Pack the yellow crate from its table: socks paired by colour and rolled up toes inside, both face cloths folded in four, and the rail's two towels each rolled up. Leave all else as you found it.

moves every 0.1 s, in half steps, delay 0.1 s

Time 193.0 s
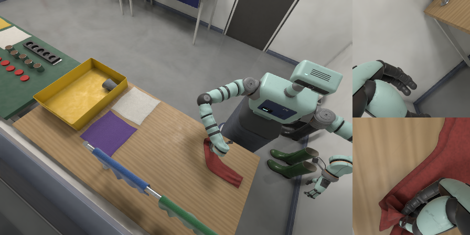C558 R582748358496541591502591459000t513534603i518545604m504544604e562688393 L694715283500600500546500589041t513487604i518434605m503434605e779666318

R502502485511500501500
R501502489498498501500
R500502492485498500500
R500502492481500499500
R500500492483500499500
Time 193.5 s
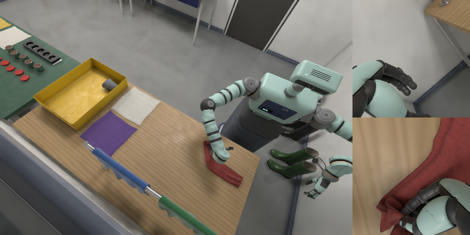C558 R583750354495540592502592460000t513534603i518545604m503544603e563689391 L694715283499600500546500589041t513487604i518434605m503434605e779666318

R502500491484500500500
R502502493485500500500
R501500496489500499500
R499500498491500498500t504526487m501493497
R501498502492500500500t503520491i499488494m501496498
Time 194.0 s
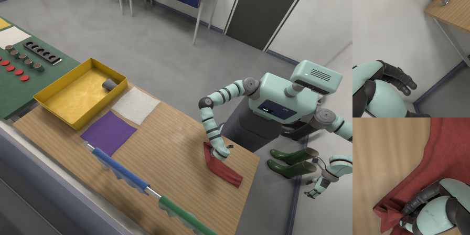C558 R583751351496551586503586449000t513534603i518545604m503544603e561691394 L694715283499600501546500589041t513487604i518434605m503434605e779666318

R501496502490500501500t501505498i499497499m500502500
R501496502489500499500t500495501i499504501m499505501
R501496502491500498500t499494501i499504501m499505501
R500494500492500500500t500491501i500507500m500507501
R500494500492502500500t500495501i500504500m500504501
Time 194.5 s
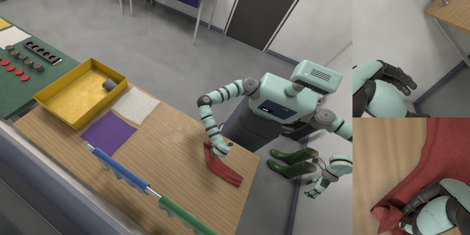C558 R583751351496558581503581442004t513531604i517548605m503548605e560691397 L694715283499600500546500589041t513487604i518434605m503434605e779666318

R500494500491500498500t500495500i500505500m500505500
R501494498489500499500i500502500m500503500
R501492496487500499500t500496500i500503500m500504500
R501490496485500500500
R500490492485500500500t500497500i500503500m500503500
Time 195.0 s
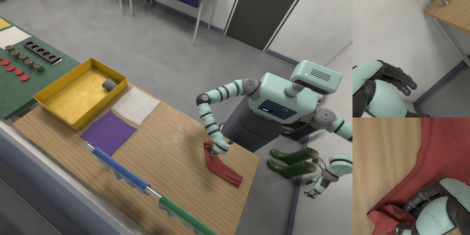C558 R583750349496567574504574433019t513524604i518555605m503555605e558691401 L694715283499600501546500589041t513487604i518434605m503434605e779666318

R501488487484500500500t500497500i500503500
R501486487483500499500t500497500i500503500m500503500
R501486489485500498500i500503500
R502486493485500500500t500497500i500503500m500503500
R501486496484500500500
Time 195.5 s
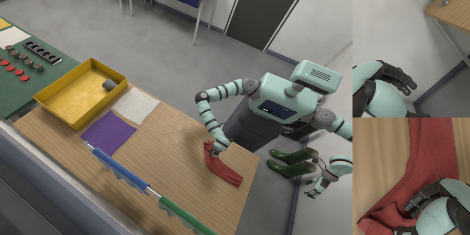C558 R583748345497577564504564423026t512520604i518559605m503559605e557691405 L694715283499600501546500589041t513487604i518434605m503434605e779666318

R501486502479500500500t500497500i500502500m500503500
R500484506475500499500t500497500i500502500e490510538
R500484508474500497500i500502500m500502500
R501486510475500499500t500497500i500503500m500502500
R499486513475500499500m500502500
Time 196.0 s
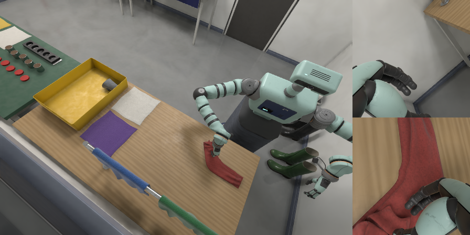C558 R583745345498589546505546411034t512516604i518562605m503562605e554691416 L694715283499600501546500589041t513487604i518434605m503434605e779666318

R500484515475500499500t500497500i500502500m500503500
R500484516475500499500i500502500
R501484518475500499500t501497500i500502500m500502500
R500486521475500499500i500502500m500502500
R499486525474502497500t500498500i500502500m500502500
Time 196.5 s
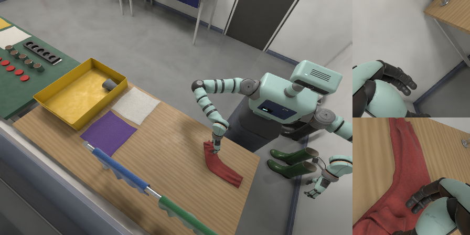C558 R583741348498597525505525403040t512513604i518565605m503566605e553690427 L694715283499600501546500589041t513487604i518434605m503434605e779666318

R499484527474502497500t500498500i500502500m500502500
R499484527477500498500
R500490516485498500500
R502496506
hold
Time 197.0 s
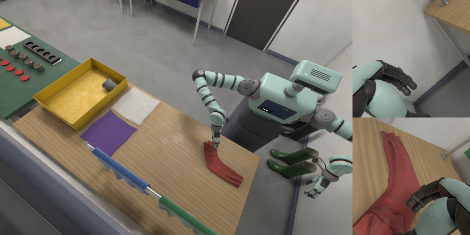C558 R583738353499600504505504400045t513511604i518568605m503568605e554683443 L694715283499600500546500589041t513487604i518434605m503434605e779666318

hold
R501498518498502501500t500501500i500499500
R500498535496502499500t500503500i500497500m500497500
R497500547494502500500t500504500m500499500
R496504551494502500500t501511499i500493500m500496500
